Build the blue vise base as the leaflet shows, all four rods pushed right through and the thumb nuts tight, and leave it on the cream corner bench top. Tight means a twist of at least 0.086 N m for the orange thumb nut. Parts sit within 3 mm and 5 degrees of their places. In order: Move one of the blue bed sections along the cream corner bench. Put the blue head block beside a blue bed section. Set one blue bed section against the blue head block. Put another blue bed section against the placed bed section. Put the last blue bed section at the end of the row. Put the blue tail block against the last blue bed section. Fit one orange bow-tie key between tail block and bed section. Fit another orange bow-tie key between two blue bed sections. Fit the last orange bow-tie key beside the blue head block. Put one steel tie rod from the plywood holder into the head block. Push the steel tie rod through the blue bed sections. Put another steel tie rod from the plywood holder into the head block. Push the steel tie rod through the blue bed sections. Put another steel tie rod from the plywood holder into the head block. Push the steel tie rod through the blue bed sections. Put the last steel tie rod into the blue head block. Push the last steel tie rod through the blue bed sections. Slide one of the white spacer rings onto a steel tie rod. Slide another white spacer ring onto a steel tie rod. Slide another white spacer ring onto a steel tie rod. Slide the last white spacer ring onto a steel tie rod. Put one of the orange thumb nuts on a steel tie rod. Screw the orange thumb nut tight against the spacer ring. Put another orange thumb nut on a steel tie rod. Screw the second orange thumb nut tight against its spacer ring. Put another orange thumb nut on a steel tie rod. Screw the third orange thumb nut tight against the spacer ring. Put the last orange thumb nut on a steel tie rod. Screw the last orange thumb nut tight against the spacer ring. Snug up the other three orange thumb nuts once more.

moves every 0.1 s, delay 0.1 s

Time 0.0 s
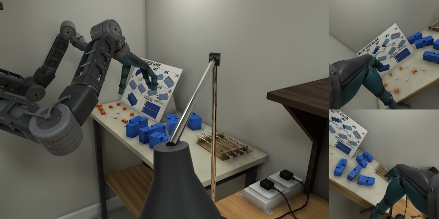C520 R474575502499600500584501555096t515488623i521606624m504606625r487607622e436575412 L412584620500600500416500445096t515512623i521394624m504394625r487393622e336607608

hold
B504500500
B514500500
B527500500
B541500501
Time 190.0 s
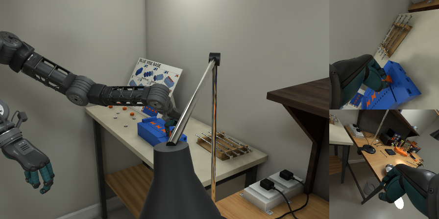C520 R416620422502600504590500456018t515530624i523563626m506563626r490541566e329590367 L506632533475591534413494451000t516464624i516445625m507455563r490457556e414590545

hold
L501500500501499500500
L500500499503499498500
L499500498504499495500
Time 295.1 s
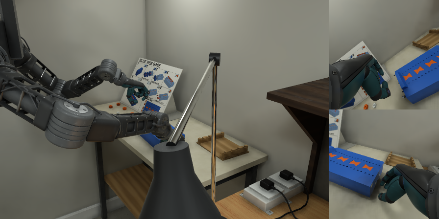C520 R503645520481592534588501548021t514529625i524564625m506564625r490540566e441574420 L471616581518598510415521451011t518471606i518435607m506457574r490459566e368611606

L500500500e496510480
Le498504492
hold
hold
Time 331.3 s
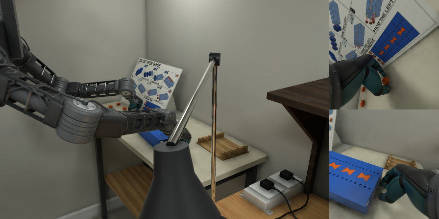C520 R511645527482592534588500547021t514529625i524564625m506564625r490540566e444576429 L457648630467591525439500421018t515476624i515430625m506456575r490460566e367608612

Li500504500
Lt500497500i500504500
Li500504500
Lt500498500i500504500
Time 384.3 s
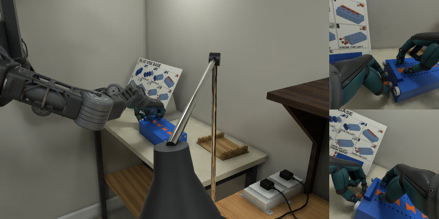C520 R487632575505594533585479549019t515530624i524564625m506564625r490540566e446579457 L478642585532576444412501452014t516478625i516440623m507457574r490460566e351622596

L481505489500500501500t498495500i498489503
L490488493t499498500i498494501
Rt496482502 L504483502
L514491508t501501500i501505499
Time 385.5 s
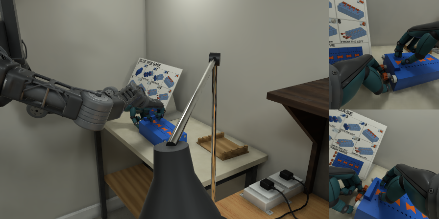C520 R487632575505594533585479549019t515530624i524564625m506564625r490540566e446579457 L473643583531577444412500452016t515472624i514426626m507457574r490460566e348623595

L512507508i501505499
L505519504i501503500
L492522496
L480520489t498495499i498492502
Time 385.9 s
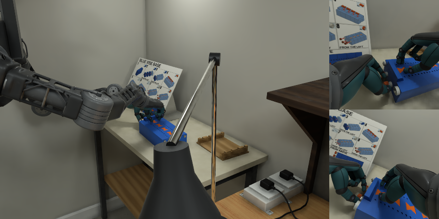C520 R487632575505594533585479549019t515530624i524564625m506564625r490540566e446579457 L478642585532576444412501452015t516478625i517440624m507457574r490460566e351622596

L481504489t499495499i498490502
L490489493t500498500i498494501
L503484501i499501500
L513490507t500501500i500506499
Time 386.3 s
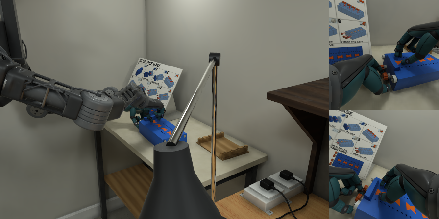C520 R487632575505594533585479549019t515530624i524564625m506564625r490540566e446579457 L473643583531577444412500452016t515472624i514426627m507457574r490460566e348623595

L513507508i501505499
L506519504i501504499
L492522496t500499500
L479520488t499495500i498492502
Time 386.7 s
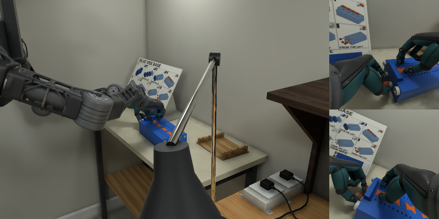C520 R487632575505594533585479549019t515530624i524564625m506564625r490540566e446579457 L478643585532576444412501452015t516478625i516440623m507457574r490460566e351622596

L481504489t499495500i498489503
L490488493t500499500i499494501
L503483501i500501500
L514490507i501506499
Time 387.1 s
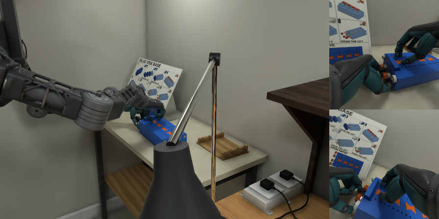C520 R487632575505594533585479549019t515531624i524564625m506564625r490540566e446579457 L473643583531577444412500452017t515473624i514425626m507457574r490460566e348623595

L513507508i501506499
L505519504
L491522496
Rt496482503 L479520489t498495499i498493502
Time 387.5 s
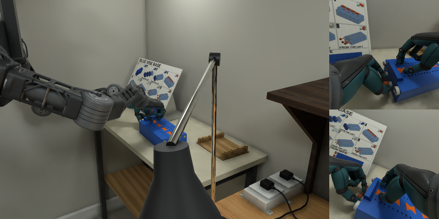C520 R487632575505594533585479549019t515530624i524564625m506564625r490540566e446579457 L478643585532576444412501452014t516477625i517440624m507457574r490460566e351622596

L481503489i497490502
L491487493i498495501
L504483501t500501500i500502500
L514490507i501507499
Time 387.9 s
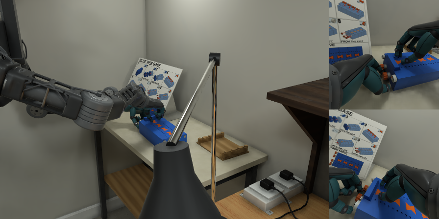C520 R487632575505594533585479549019t515531625i524564625m506564625r490540566e446579457 L473643583531577444412500452017t515473624i514425627m507457574r490460566e348623595

L512507508i501506499
R496517496 L505519504
Rt496482501 L491522496t500499500
Rt496482501 L480518489t499495500i499493502
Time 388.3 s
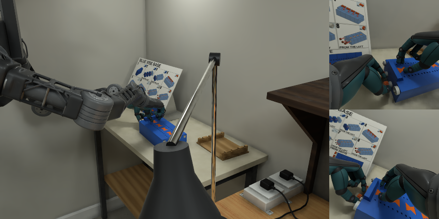C520 R487632575505594533585479549019t515530625i524564625m506564625r490540566e446579457 L478644585531576444412501452014t516478625i517442623m507457574r490460566e350622595

L481504489t499496500i498490502
L490486493t500499500i499495501
L503483501i500501500
L514490508i501508499
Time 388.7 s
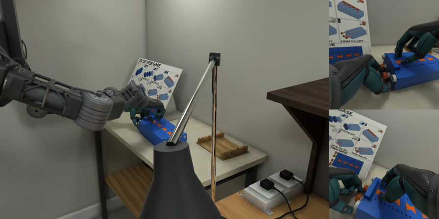C520 R487632575505594533585479549019t515531624i524564625m506564625r490540566e446579457 L473644582531577444412500452018t515473625i513424627m507457574r490460566e346623594

Rt496481502 L513507508i501506499
L505519503
L491521496
L480517489t499495499
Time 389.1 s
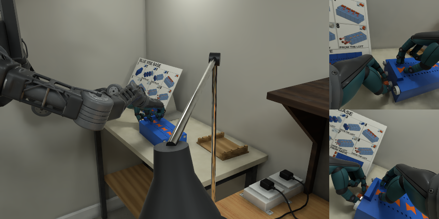C520 R487632575505594533585479549019t515530624i524564625m506564625r490540566e446579457 L478643585531576444412501452014t516477625i516440624m507457574r490460566e351622595

L481503489i498490502
L490486493t500499500
L504483502
L514490508i501508499
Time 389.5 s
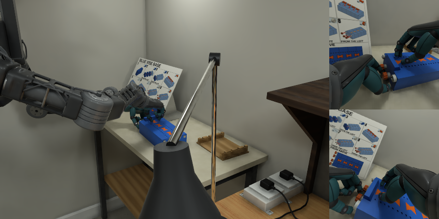C520 R487632575505594533585479549019t515530624i524564625m506564625r490540566e446579457 L473644582531577444412500452017t515473624i514424627m507457574r490460566e346623594

L513507507i501506499
L505519503
L491522496
L480516489i498493502
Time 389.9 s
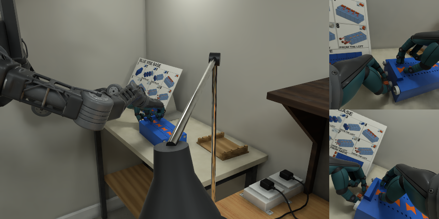C520 R487632575505594533585479549019t515530624i524564625m506564625r490540566e446579457 L478643585531576444412501452014t516477625i516440624m507457574r490460566e351622595

L481503489t499497499i498490502
L490487493i498496501
L500486500
L507497503t500501500i501508499
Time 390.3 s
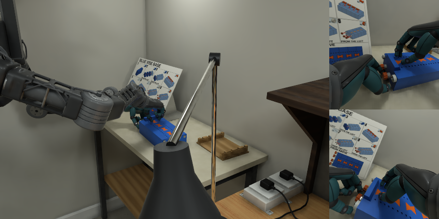C520 R487632575505594533585479549019t515530624i524564625m506564625r490540566e446579457 L473644582531577444412500452017t515473624i513424627m507457574r490460566e346623594

L505506503i501508498
L501504501i501504499
hold
Rt495482502
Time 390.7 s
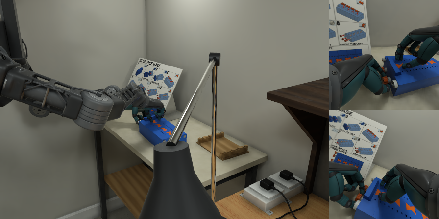C520 R487632575505594533585479549019t515530624i524564625m506564625r490540566e446579457 L475644584531577444412500452014t515473624i515433625m507457574r490460566e349623595

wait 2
L500503501495500510500t500501500i500499500
L502504502489501520500
R497516496 L505503503487501525500
L503506501487501524500t500496500i499497500
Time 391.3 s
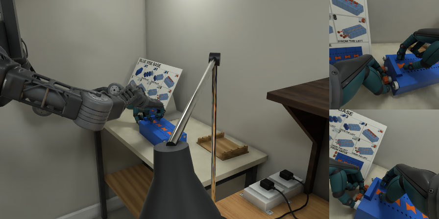C520 R487632575505594533585479549019t515531624i524564625m506564625r490540566e446579457 L476644584520576438413485453013t515474624i516436625m507457574r490460566e355621596

Rt496481502 L500507499492501516500
hold
Rt496482502 L496509496t500496500
hold
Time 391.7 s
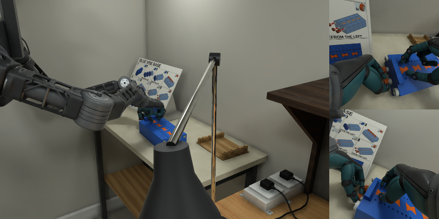C520 R487632575505594533585479549020t515530624i524564625m506564625r490540566e446579457 L477643585504571430418462457006t515471624i517442623m507457574r490460566e365616598

Lt500498500i499495502
Lt500494498i499499500m500500498r500500498
Lm500500497r500500497
Rt496483502 Lr500500497
L495508495500501501500m500500497r500499498
